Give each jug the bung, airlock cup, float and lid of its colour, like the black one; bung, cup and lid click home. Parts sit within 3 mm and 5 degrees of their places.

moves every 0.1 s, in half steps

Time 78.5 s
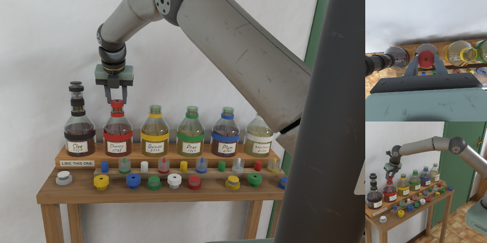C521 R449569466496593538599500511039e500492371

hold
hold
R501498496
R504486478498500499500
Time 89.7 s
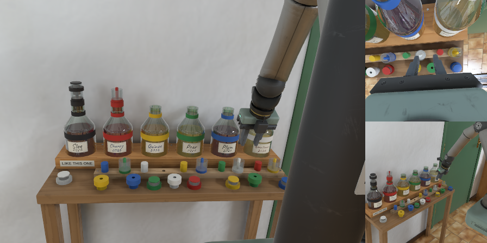C521 R562595450496594534599500511034e561468375

R566562521
R539550512
R516532504
R503514503
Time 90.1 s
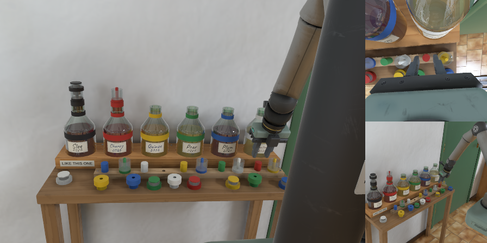C521 R571606453496594534599500511034e571476383

hold
hold
hold
R499512498
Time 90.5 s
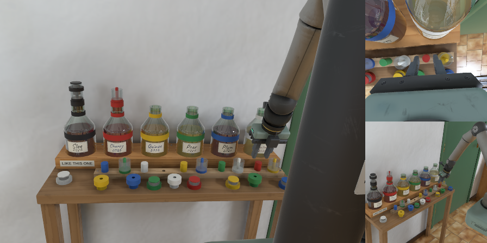C521 R571607454496594534599500511034e571476383

R499526498
R500528500
R500522500
R500512500
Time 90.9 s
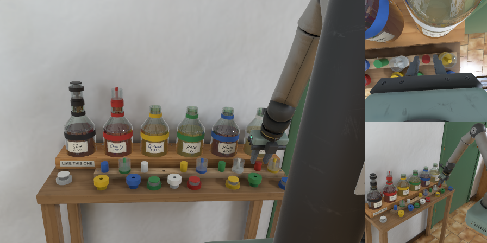C521 R571612453496594534599500511034e572479387

R500506500
R500502500
hold
R500500500500500500485
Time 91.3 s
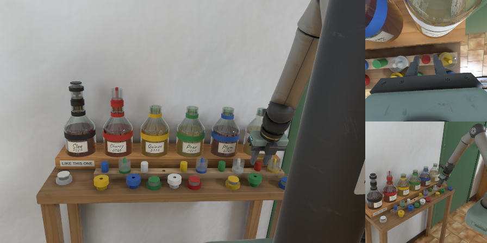C521 R571613454496594534599500511034e572480387

hold
hold
hold
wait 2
R500476500
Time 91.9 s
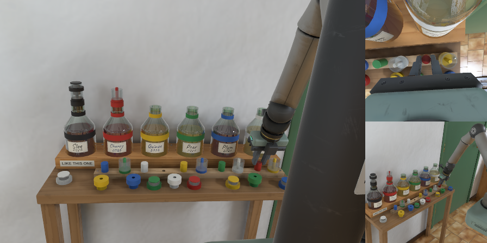C521 R571612453496594534599500511022e572480387

R496452499
R477430500
R455422502
R435424499
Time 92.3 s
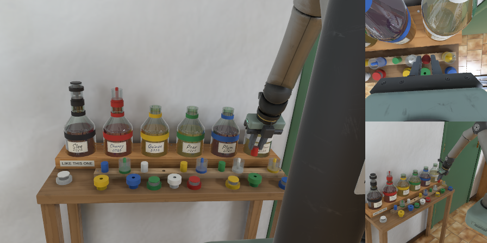C521 R564596454496594534599500511022e565471379

R423432500
R415440500
R411444501
R409446502
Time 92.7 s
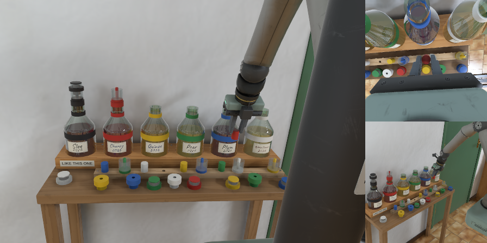C521 R545583454496594534599500511022e551465369

R409450502
R409452502
R409452502
R405452503e454498475
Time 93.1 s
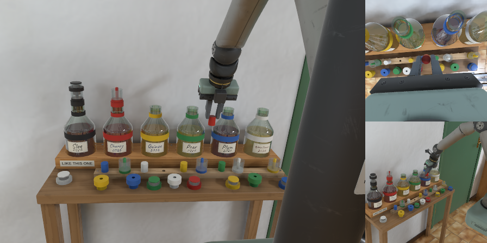C521 R525572454496594534599500511022e541463363

R405456503
R405458503
R408456504
R404458503
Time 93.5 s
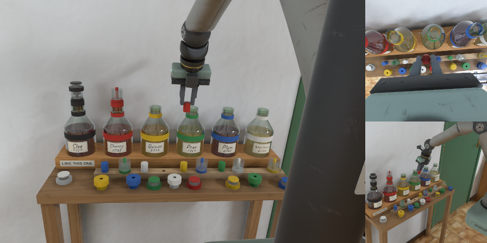C521 R504562454496594534599500511022e532464359

R404460505
R405462507
R405462507
R403464508
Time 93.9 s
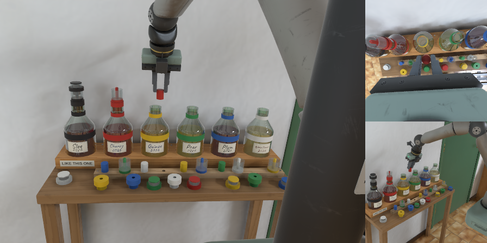C521 R482553456496594534599500511022e524467359

R403464510500500500500
R402466514
R401472519
R404478526
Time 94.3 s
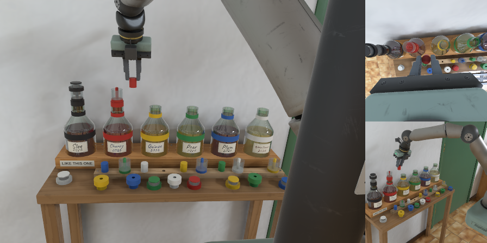C521 R460546459497594534599500511022e513475364

R409486533
R437500534
R467510532
R489508520
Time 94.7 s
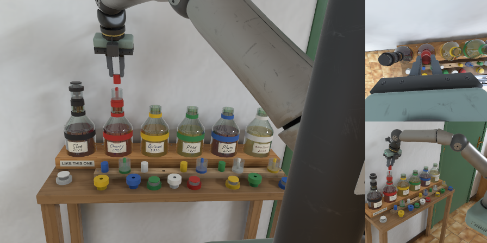C521 R449547466497594534599500510022e505489372

hold
hold
hold
R500508500
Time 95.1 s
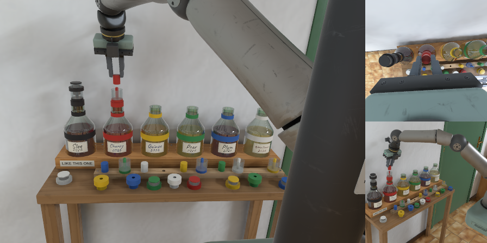C521 R449547466496594534599500511022e504489373

R498516501
R498522501
R500524500
R500526500
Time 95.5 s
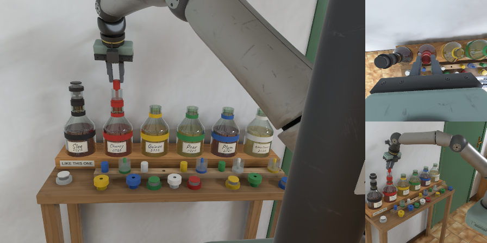C521 R448552466496594534599500511022e504490373

R500530500
R500524500
R500514500
hold
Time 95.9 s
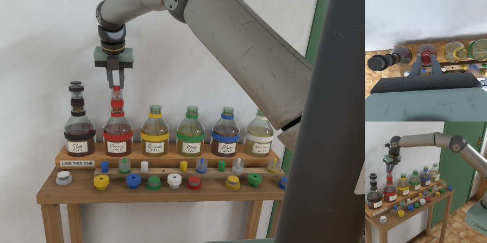C521 R448556466497594534599500511022e503491373

hold
hold
R500500500500500500513
hold
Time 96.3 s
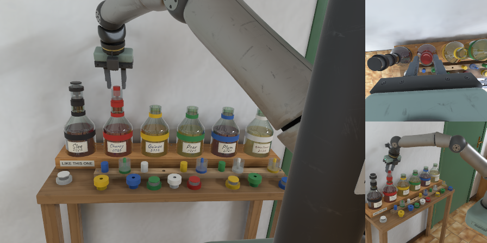C521 R448556466496594534599500511035e503491373

hold
hold
R501494489
R504482470
R519482449
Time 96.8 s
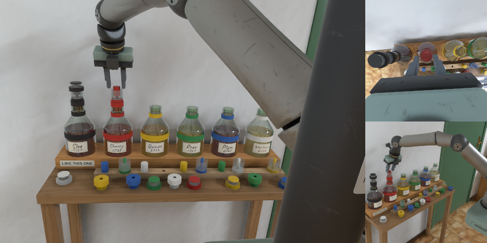C521 R449555463496594534599500511035e504487371

R545498436
R567518434500500500511
R577534440
R579548449
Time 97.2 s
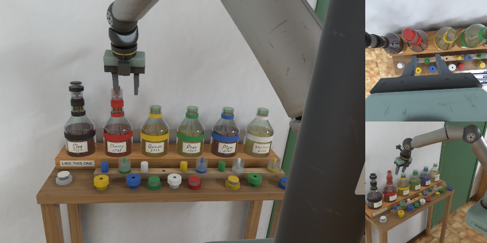C521 R462558449496594535599500511046e513473359

R582556457
R581558461
R579560464
R578564468
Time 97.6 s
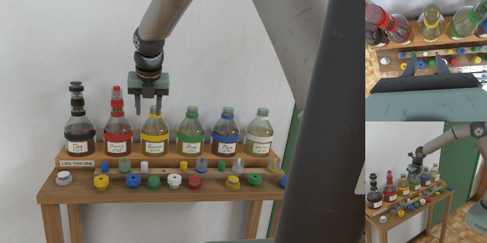C521 R480571440496594534599500511046e520467354

R578568473
R574568476
R575572478
R571574481
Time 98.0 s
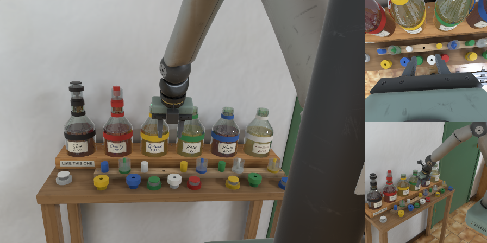C521 R497586435496594534599500511046e524466357

R571578485
R567580488
R563584489
R547576491
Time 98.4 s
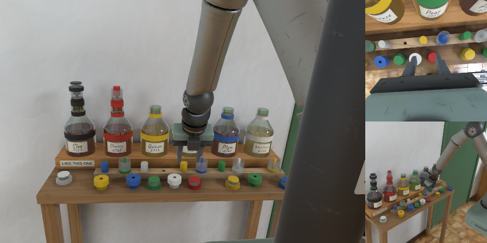C521 R512604432496594534599500511046e525471367

R530556496
R514532498
R504514499
hold
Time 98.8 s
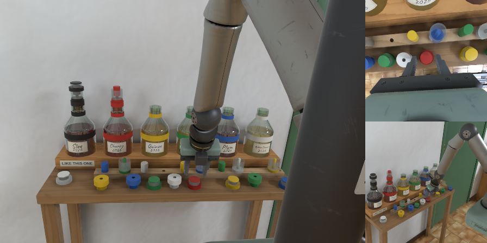C521 R516613431496594534599500511046e525475374

hold
hold
R500514500
R501530502
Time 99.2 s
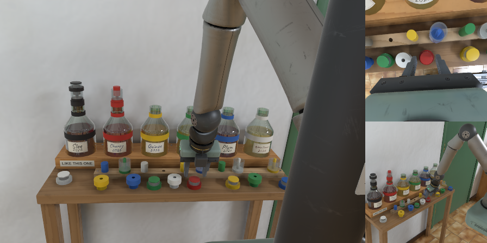C521 R516615431496594534599500511046e524476374

R501532502
R500526500
R500516500
R500508500
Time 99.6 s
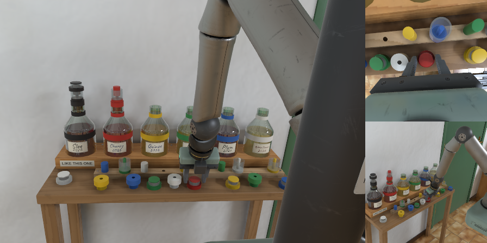C521 R516620432496594534599500511046e522480378

hold
hold
R500500500500500500482
hold
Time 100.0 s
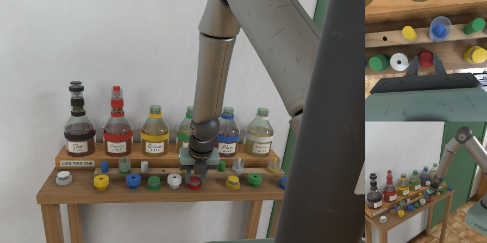C521 R516620432496594534599500511034e522480378

hold
hold
R500500500500500500493
hold
R500500500500500500504
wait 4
R500476500
R498450501
R486426504
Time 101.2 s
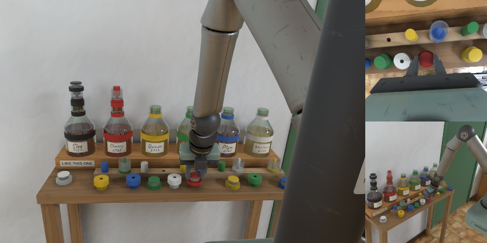C521 R516614432496594534599500511034e524477375

R474412509
R460406513
R451410518
R443416520
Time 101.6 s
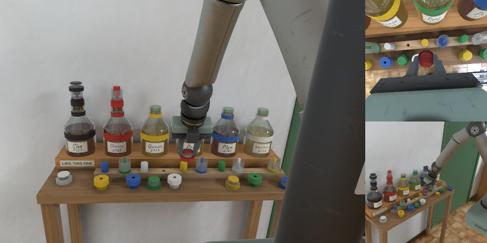C521 R507594434496594534599500511034e526467362

R439420521
R438422523
R434424524
R430426525
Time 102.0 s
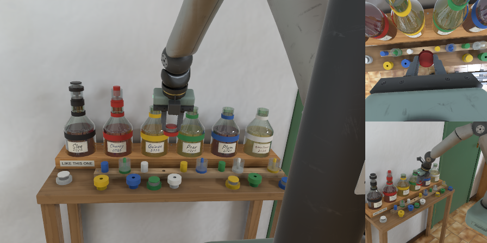C521 R493577439496594534599500511034e525465355

R429430528
R427432528
R425436529
R424438533
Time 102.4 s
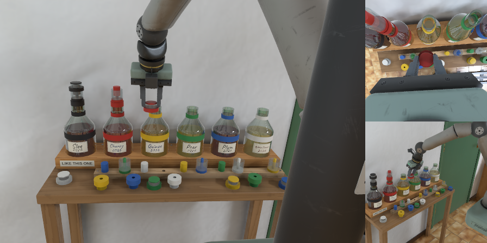C521 R477561445497594534599500511034e521467355

R423442536
R422448540
R421454544
R422466556
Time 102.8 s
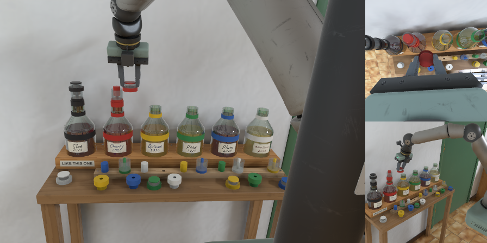C521 R460549454497594534599500510034e512475362

R428482563
R451500555
R476510540
R493506521
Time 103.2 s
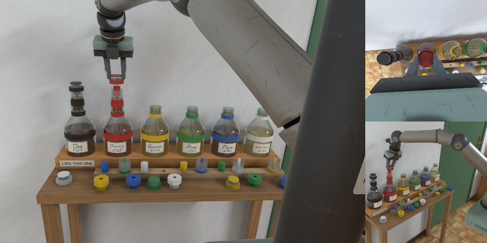C521 R449548465497594534599500510034e505489373

hold
R500500500
hold
R501504502
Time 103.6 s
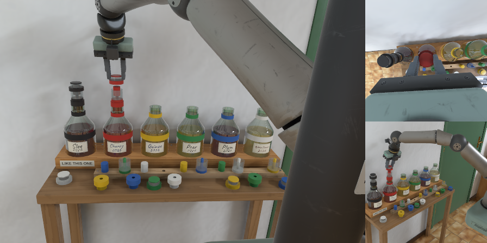C521 R448549466496594534599500511034e504489373

R500512500
R500524500
R500522500
R500514500
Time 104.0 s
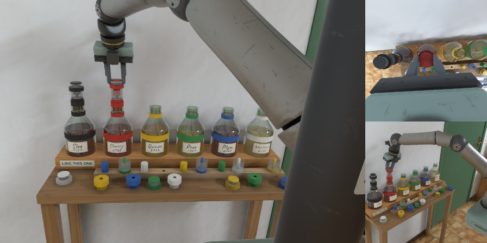C521 R448552466496594534599500511034e504490373

R500510500
R500512500
R500516500
R500522500
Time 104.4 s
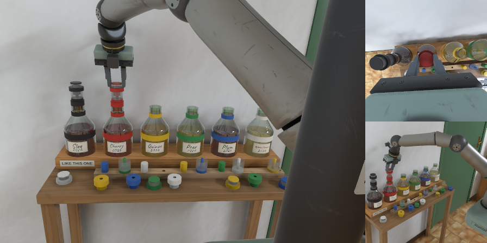C521 R449555466496594534599500511034e504490373

R500526500
R500534500
R500534500
R500530500
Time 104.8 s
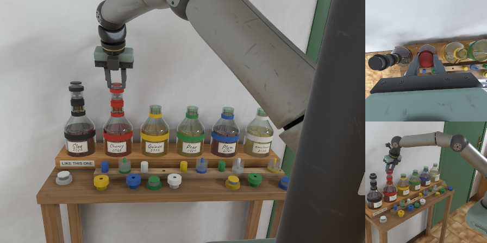C521 R449556466496593536599501511034e504489373

R500514500
R500498500
R500494500
hold
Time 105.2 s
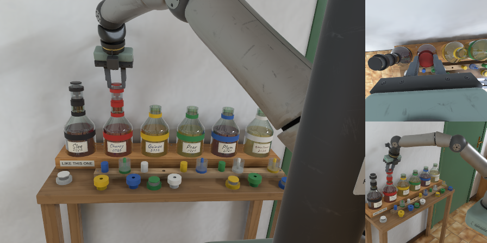C521 R448556466496594534599500511034e504490373

hold
R500500500
hold
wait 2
R500500500500500500513
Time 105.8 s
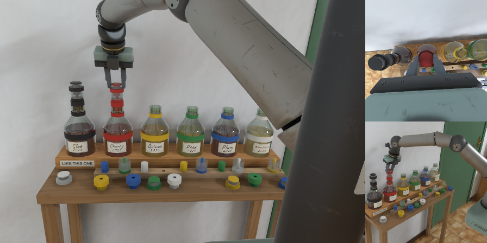C521 R448556466496594534599500511034e504490373

hold
hold
hold
R502496491
R503482474
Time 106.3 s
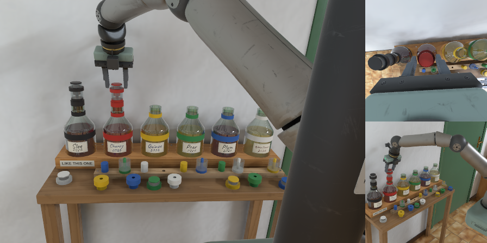C521 R449555465496594534599500511047e504489373

R503478451
R500498423500496500500
R496526410499492498507
R493550413498488499500
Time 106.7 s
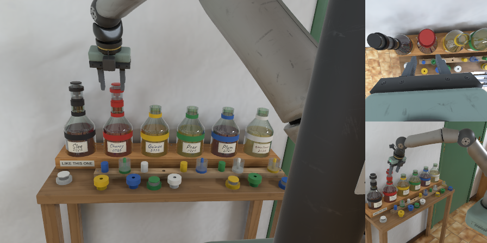C521 R449555450495594534599500514054e506479362

R494570423498484501500
R494582431500482500500
R492586440500480500500
R490594449498480501500
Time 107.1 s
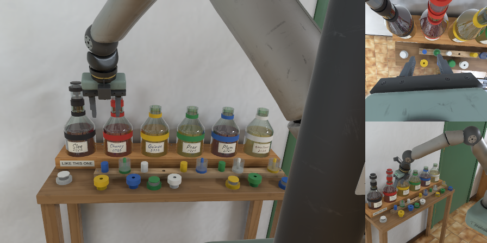C521 R447573435491594533596500527054e506476356

R492596456498480501500
R491598461500480500500
R494600469500482500500
R495604472500486500500
